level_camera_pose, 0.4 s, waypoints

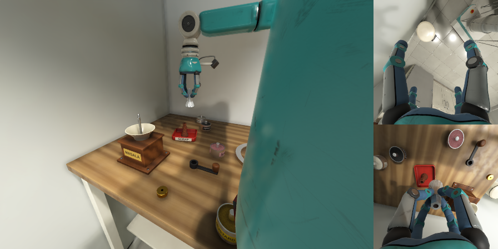R 12 77 496, 1 100 1, -81 1 -58, 14, tips 0 -13 122, 14 0 122, 0 14 123, -14 0 122. L -461 -36 -380, 0 100 0, 51 0 86, 126, tips 0 73 123, 73 0 123, 0 -73 123, -73 0 123. Base. Head -59 22. Camera 1155, 0 38 92, 100 0 0
R503519374501600501419501442014t500500500i500500500m500500500r500500500 L385491155500600500551500586126t500500500i500500500m500500500r500500500 B500500500 E500500

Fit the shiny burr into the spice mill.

R468515351500600500441500419000t500520486i471500479m500470478r529500479 E501500
